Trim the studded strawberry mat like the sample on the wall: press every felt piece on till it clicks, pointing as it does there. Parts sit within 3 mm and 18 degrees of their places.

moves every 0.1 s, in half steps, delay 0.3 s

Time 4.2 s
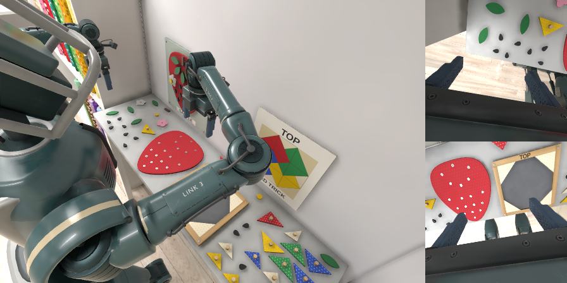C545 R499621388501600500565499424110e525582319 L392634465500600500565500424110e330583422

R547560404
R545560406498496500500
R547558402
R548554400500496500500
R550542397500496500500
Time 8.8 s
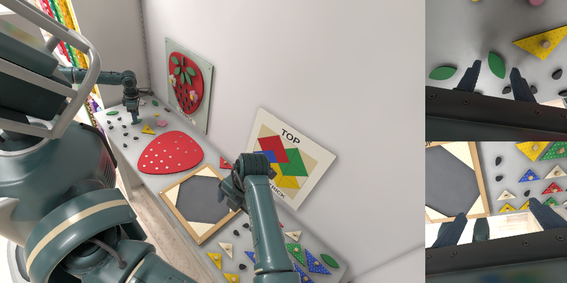C545 R530646324501600500571500430110e529598249 L420681463500600500513500401052e351612438

L500512498500500500496
L500522496
L500522498
L500512500500508500494
L500506500500540500500
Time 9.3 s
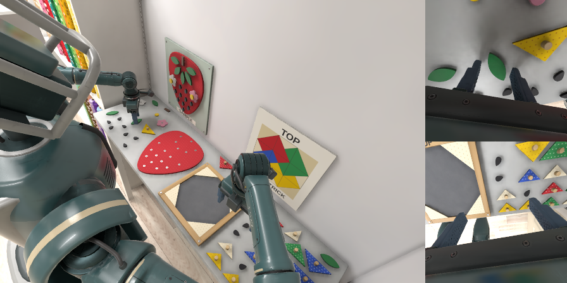C545 R530646324501600500571500430110e529598249 L421682463500600500513500401051e351613438

L500502500500576500500
L500500500500594500500
L500500500500586500500
L498500500500520500500
L498500500500448500500
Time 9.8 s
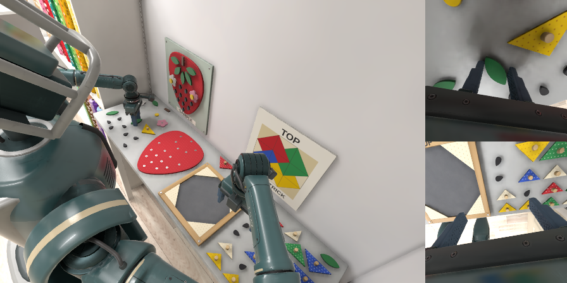C545 R530646324501600500571500430110e529598249 L421686462500600500485500401042e351614438

L500500500500408500500e502496502
L500500500500406500466
L500498500500440500500
L500500500
hold
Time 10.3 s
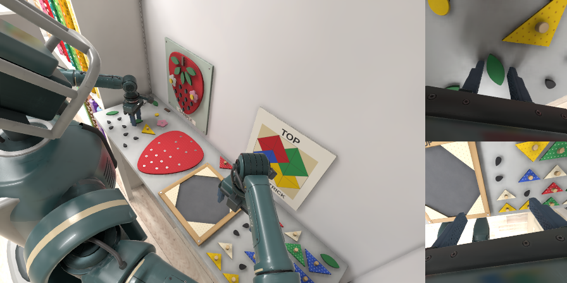C545 R530646324501600500571500430110e529598249 L420686462500600500486500401042e351614438

L500498500500500500500
L500488500
L502474498
L515454490502496500500
L533442476500490500500
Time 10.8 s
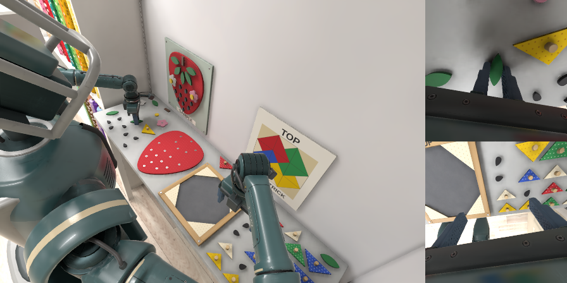C545 R530646324501600500571500430110e529598249 L420685462500600500512500401020e351614438

L561450456500482500500
L585466439500474500500
L600484430500470500500
L604494427500468500500e593530519
L602500425500468500500
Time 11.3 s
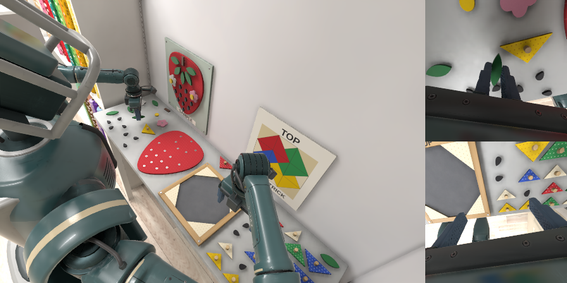C545 R530646324501600500571500430110e529598249 L427675458500600500520500402017e354613440

L600500428500470500500
L602502425500470498500
L600502430500470498500
L587504437500474500500
L570504449500478500500
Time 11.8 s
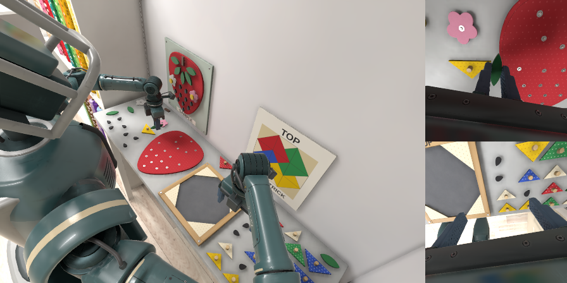C545 R530646324501600500571499430110e529598249 L453672439500600500546500411017e379621444

L546506466500484498500
L528506481500490498500
hold
L504502498
hold
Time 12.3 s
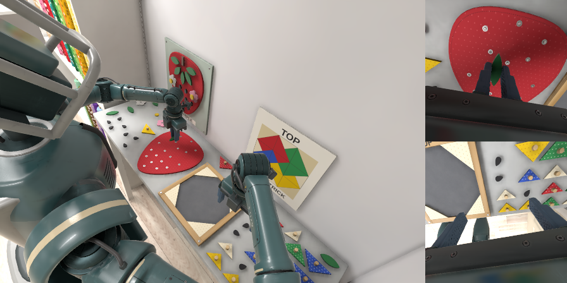C545 R530646324501600500571500430110e529598249 L474673424500600500564500423017e401627440

hold
L503514490500508500500
L508526481500514500500e510504497
L508532481500512500500
L507528487500508500500
L501524494
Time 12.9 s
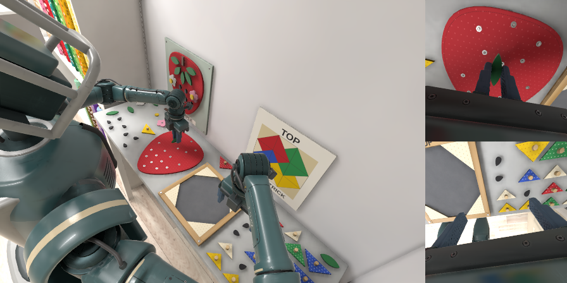C545 R530646324501600500571500430110e529598249 L476675422500600500564500423017e403628440

L500520498500502500500
L500518500
L500518500
L500518500
L500522500
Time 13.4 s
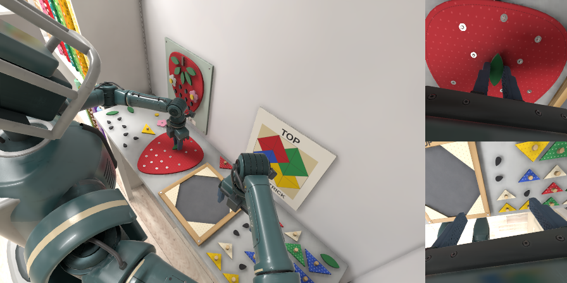C545 R530646324501600500571500430110e529598249 L477682419500600500558500419022e404630438

L500524500
L500520500
L500512500
L500504500
L500502500
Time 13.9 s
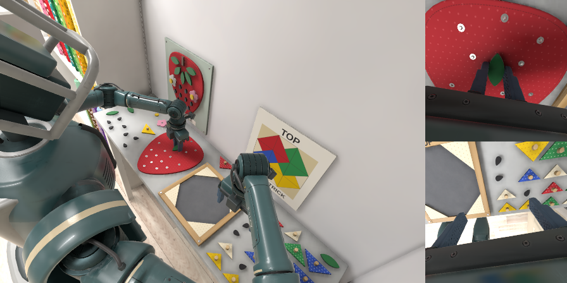C545 R530646323501600500571500430110e529598249 L477683419500600500558500419027e404631438

hold
hold
L500502500500500500510
L500502500500500500507
L500500500
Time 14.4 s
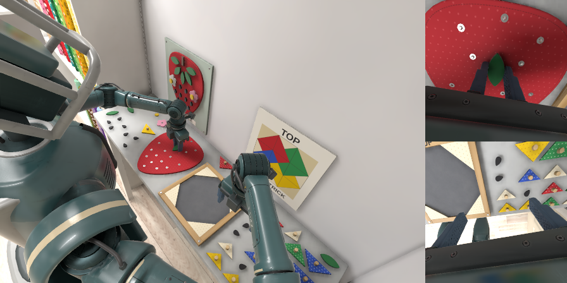C545 R530646324501600500571500430110e529598249 L477683419500600500558500419027e404631438

hold
L500492500
L500480500
L497466510500500498500
L491452527503498496500
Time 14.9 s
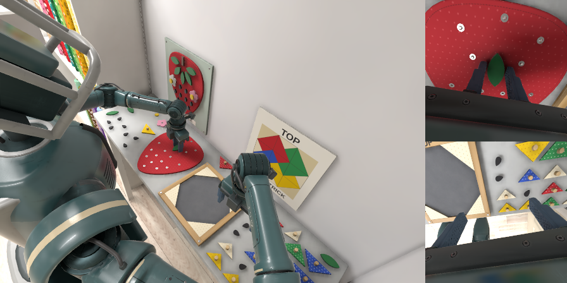C545 R530646324501600500571500430110e529598249 L477683419500600500558500419034e404631438

L482452553507494491500
L471462580510490487500
L466478601512488482515
L463492607514488482500
L461498609516488482500e423480509
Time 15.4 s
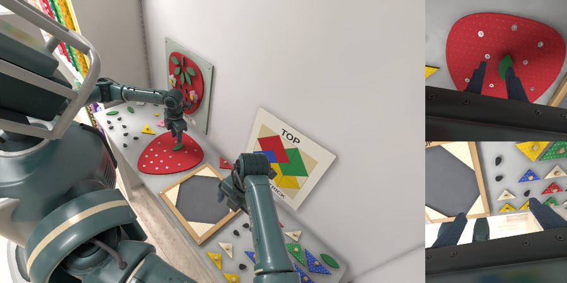C545 R530646324501600500571500430110e529598249 L474673427505600504560500420034e400627441

L463500607516488482500
L463498609516488484500
L461500609516486484500
L461500609518486484500
L461502607518488484500
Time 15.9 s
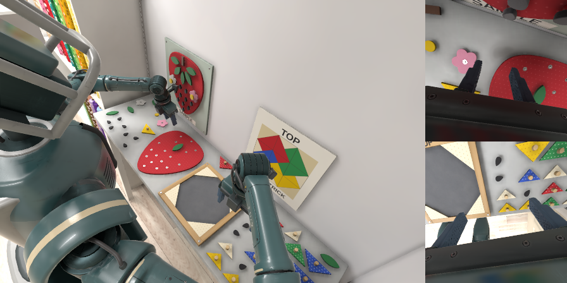C545 R530646324501600500571500430110e529598249 L465671455519596518569500427049e381622444

L465502597516490486500
L470508584515490488500
L481518561511492491500
L493530541
L501534526504498498500
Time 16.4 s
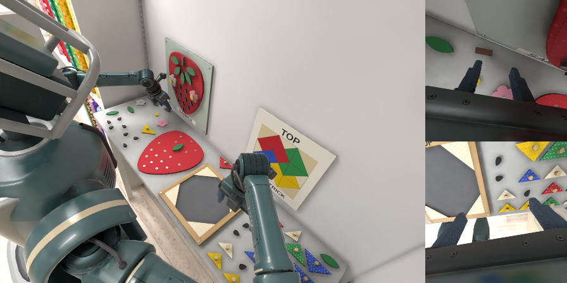C545 R530646324501600500571500430110e529598249 L455672482529589534576500435049e367620443

L508530515
L507524511e512502503
L507518507e510500503
L504510503
hold
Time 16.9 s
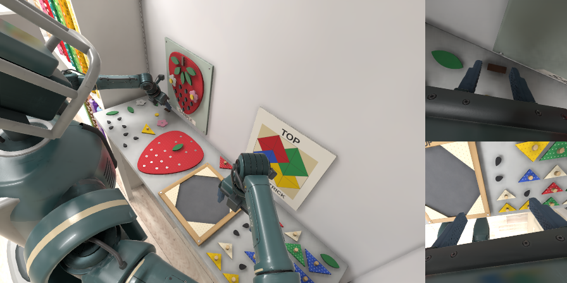C545 R530646324501600500571500430110e529598249 L454679491531587539578500438049e367622442

hold
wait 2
L504502502500502500496
L508506503500504500500
L508512501
L504516500
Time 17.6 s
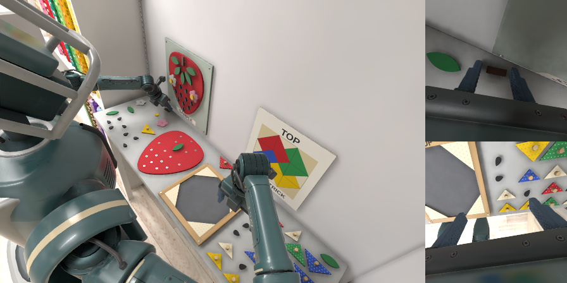C545 R530646324501600500571500430110e529598249 L455681492531586539578500438049e369622442

L500516500
L500510500
L500504500
hold
L500500500500500500485
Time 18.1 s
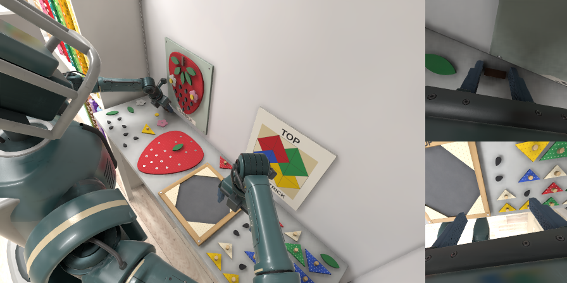C545 R530646324501600500571500430110e529598249 L456684492532587539577500436045e370624442

hold
hold
hold
hold
L500492498
L498484496500500500494
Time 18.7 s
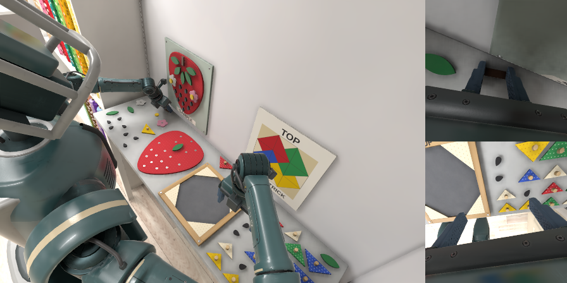C545 R530646324501600500571500430110e529598249 L456684492532587539577500436036e370624442

L493476493
L491472491
L489466493
L483462496
L459460495
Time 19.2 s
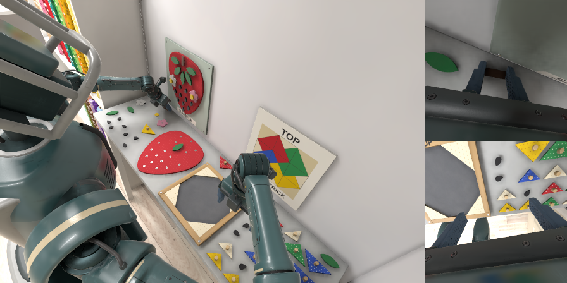C545 R530646324501600500571500430110e529598249 L455681491532586539577500436035e369623442

L433462494500498500500
L417490494
L421522493
L441544495
L464550498500498500500
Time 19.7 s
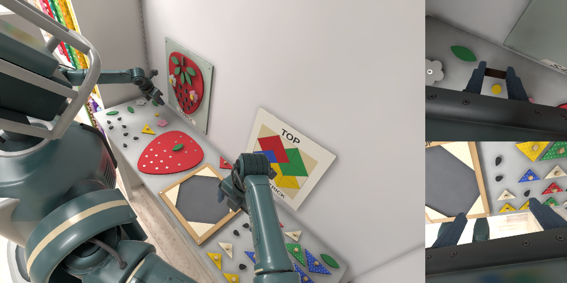C545 R530646324501600500571500430110e529598249 L445671489532586539578500437035e359617441

L484542500
L494528501
L500520500
L500518500
L500512500
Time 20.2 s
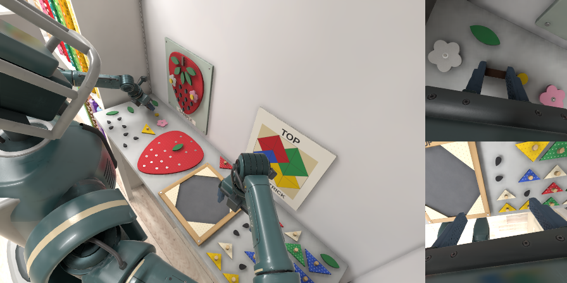C545 R530646324501600500571500430110e529598249 L433681488531587539578500438035e350614437

L500504500500500500513
hold
hold
hold
L500498500
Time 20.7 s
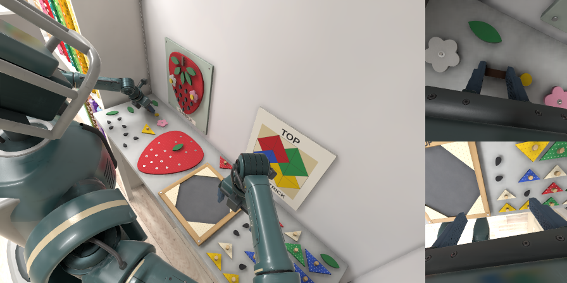C545 R530646324501600500571500430110e529598249 L433684488531586539578500438040e350616437

L500488500
L500476500
L500466500
L500462500
L500474500
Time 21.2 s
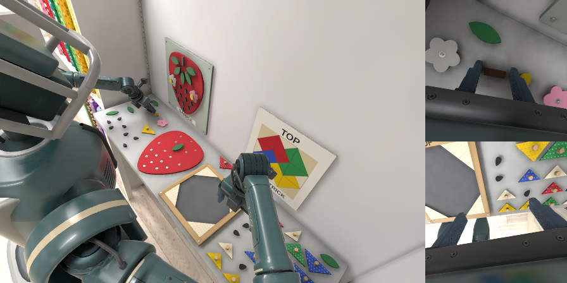C545 R530646324501600500571500430110e529598249 L433683488531586539578500438048e350615437

L500490500
hold
hold
L502488498498512502500
L502478498495526505500
L502476498493546507500
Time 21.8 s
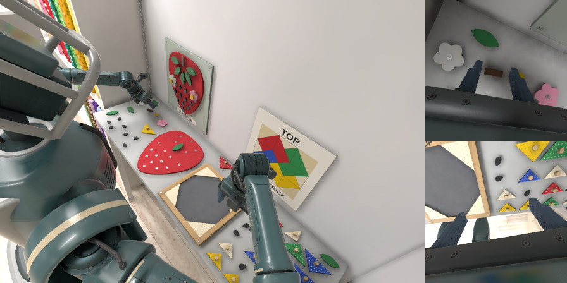C545 R530646324501600500571500430110e529598249 L433677488531587539578500438048e349613437

L503480496491562511478
L503486494492570513500
L503492494492572513500
L501498494494570515500e534506514
L500500496498570514500
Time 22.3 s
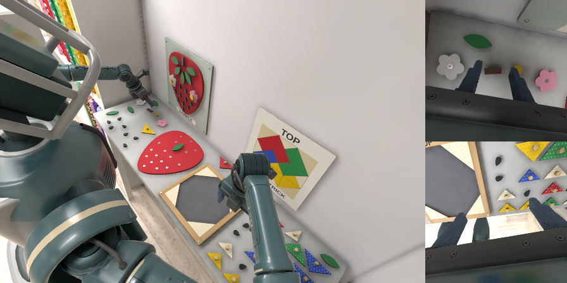C545 R530646324501600500571500430110e529598249 L433672488536590525557500418044e349612438

L498504496500572516500
L498510498500572516500
L498516498502570516500
L496522500506568513500
L496528502507560511500
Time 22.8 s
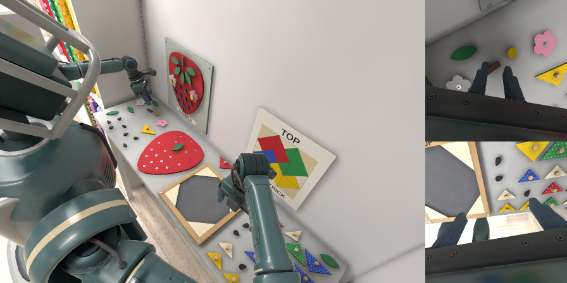C545 R530646324501600500571500430110e529598249 L434672487531595499497500400026e358614441

L498532502505548509500
L498534500505530507500
L498528500502516504500
L498518500
hold
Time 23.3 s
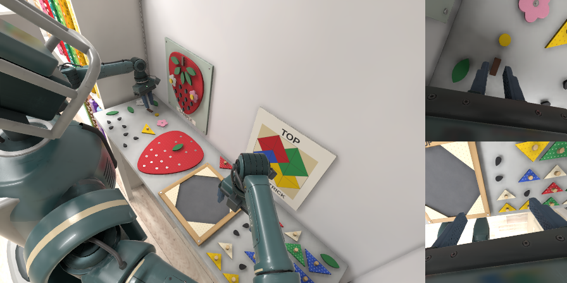C545 R530646324501600500571500430110e529598249 L433678487516598489444500417026e368618443

hold
hold
L500510500500500500495
L500522502
L500522502
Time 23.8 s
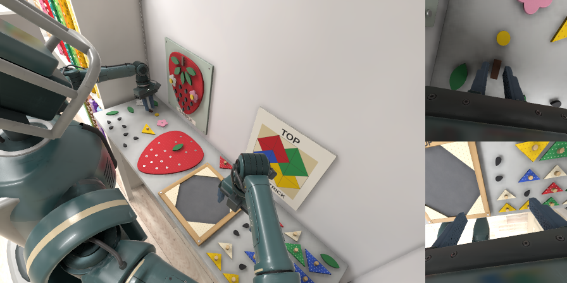C545 R530646324501600500571500430110e529598249 L433682487514598489438500422026e370619443

L498512500500500500479
L500506498
L500502500
hold
L500500500
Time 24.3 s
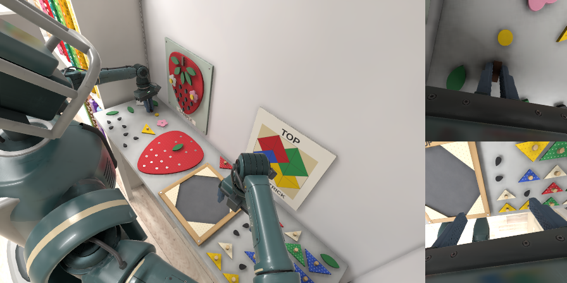C545 R530646324501600500571500430110e529598249 L433685487514598489438500422013e370620443

L500490500
L502476498
L513454488500492500500
L529440474500480500500e490476503
L555446451500464500500e497478504
L576464430500450502500e506494501
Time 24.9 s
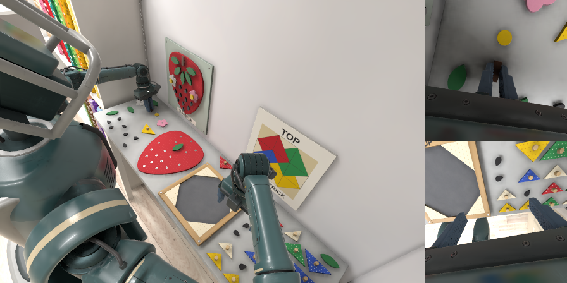C545 R530646324501600500571500430110e529598249 L433683487514598489438500422012e370620443

L587482419500442502500e525508503
L591494419500438500500e532512502
L591500417500436500500
L593500416500436500500
L591500417500438498500
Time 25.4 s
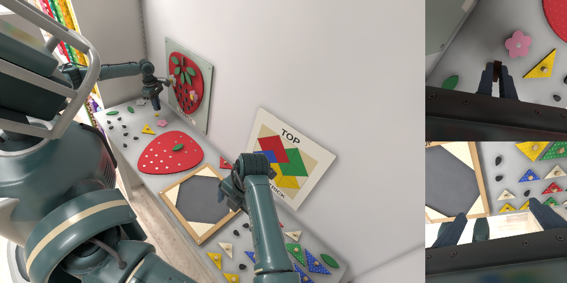C545 R530646324501600500571500430110e529598249 L448672473516599495468500405012e371617444

L589500417500438498500
L589502417500436500500
L589502419500438500500
L576504430500448500500
L562504442500456498500
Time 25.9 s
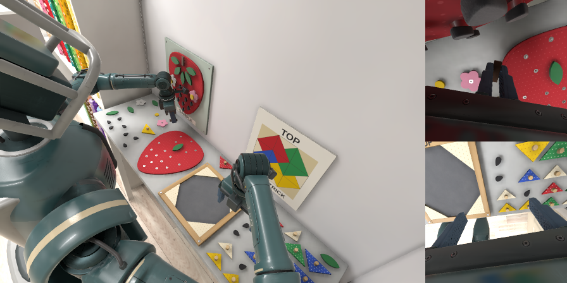C545 R530646324501600500571500430110e529598249 L471672452517598504523500403012e387622444

L540506463500470498500e546504484
L523508477500482500500
L511504491500492500500
L502502496
hold
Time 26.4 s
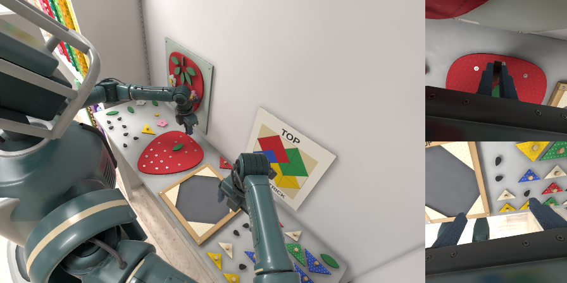C545 R530646324501600500571500430110e529598249 L489673435514598511562500422012e407626439

hold
L504514498500498500500
L507528495500494500500
L507534495500494500500
L506530497
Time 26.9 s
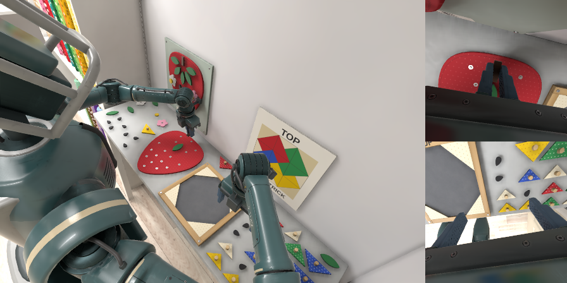C545 R530646324501600500571500430110e529598249 L490674434513598511565500424012e409626438

L502524498500498500500
L500520498
L502516500
L502518500
L500518500
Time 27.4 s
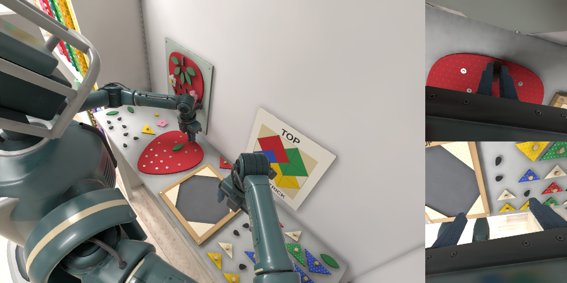C545 R530646324501600500571500430110e529598249 L492681433513598512567500426012e410629436

L500524500
L500526500
L500522502
L500514502
L500506502500500502510
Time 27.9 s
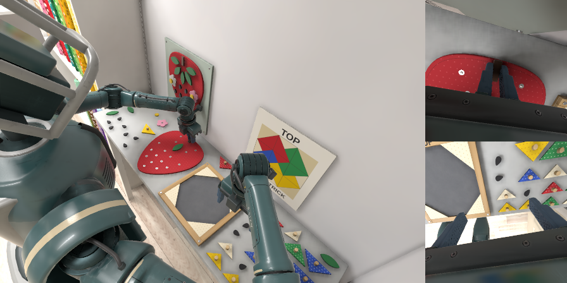C545 R530646323501600500571500430110e529598249 L492683432513598512568500426013e410630436

L500502502500500500507
L502498500
hold
hold
hold
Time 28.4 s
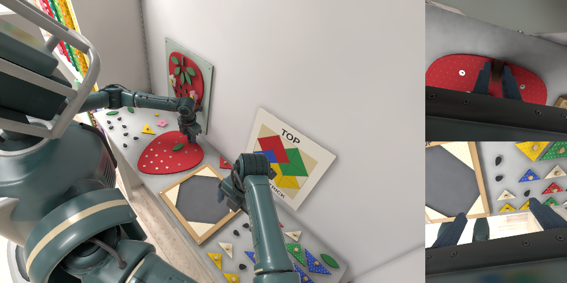C545 R530646324501600500571500430110e529598249 L492683433513599512568500426020e410630436

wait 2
L498488500
L496474502
L481458512500490502500
L459452527498478502500
L431460545496466502500e443478527
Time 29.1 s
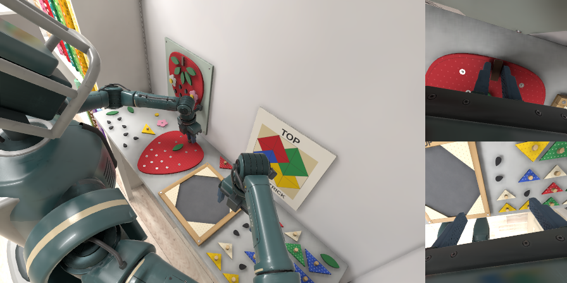C545 R530646324501600500571500430110e529598249 L492681432513598512568500426020e410630436

L408478559496456502520
L397490565495448505500
L395498565494448503500
L397500565494448503500
L397502565494448503500
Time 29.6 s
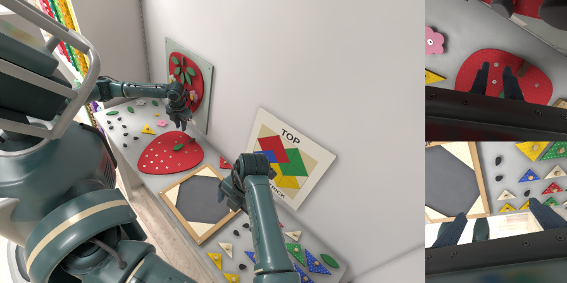C545 R530646324500600500571500430110e529598249 L476672443508599513585500448030e399626441

L397500565494448503500
L399500564494448501500e417476498
L399500564494448501500e423472495
L397500565494448501500e426472491
L399500563494448499500
